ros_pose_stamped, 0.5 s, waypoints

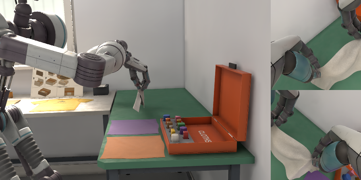R 474 452 177, 3 1 -100, 81 58 3, 0, tips 22 59 151, 30 78 154, 6 72 154. L 408 609 179, 3 1 -100, -96 -27 -3, 0, tips 23 -53 153, 30 -74 154, 5 -64 155. Camera 1138 -1027 461, -42 89 -18, 91 42 -4
right_pose: {position: {x: 0.4739, y: 0.4518, z: 0.1774}, orientation: {x: 0.458, y: 0.889, z: 0.011, w: 0.010}}
right_gripper: {position: 0.0000}
right_thumb: {thumb_x: 0.0223, thumb_y: 0.0595, thumb_z: 0.1508}
right_index: {index_x: 0.0297, index_y: 0.0782, index_z: 0.1536}
right_middle: {middle_x: 0.0058, middle_y: 0.0721, middle_z: 0.1538}
left_pose: {position: {x: 0.4081, y: 0.6092, z: 0.1786}, orientation: {x: -0.796, y: 0.606, z: -0.008, w: 0.011}}
left_gripper: {position: 0.0000}
left_thumb: {thumb_x: 0.0228, thumb_y: -0.0533, thumb_z: 0.1533}
left_index: {index_x: 0.0300, index_y: -0.0739, index_z: 0.1537}
left_middle: {middle_x: 0.0052, middle_y: -0.0637, middle_z: 0.1550}

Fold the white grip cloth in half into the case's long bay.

right_pose: {position: {x: 0.5249, y: 0.3910, z: 0.2071}, orientation: {x: 0.457, y: 0.888, z: 0.036, w: 0.021}}
right_thumb: {thumb_x: 0.0225, thumb_y: 0.0637, thumb_z: 0.1492}
right_index: {index_x: 0.0296, index_y: 0.0759, index_z: 0.1533}
right_middle: {middle_x: 0.0060, middle_y: 0.0696, middle_z: 0.1529}
left_pose: {position: {x: 0.4580, y: 0.5513, z: 0.2097}, orientation: {x: -0.793, y: 0.608, z: -0.027, w: 0.034}}
left_thumb: {thumb_x: 0.0223, thumb_y: -0.0644, thumb_z: 0.1494}
left_index: {index_x: 0.0298, index_y: -0.0698, index_z: 0.1529}
left_middle: {middle_x: 0.0060, middle_y: -0.0580, middle_z: 0.1522}
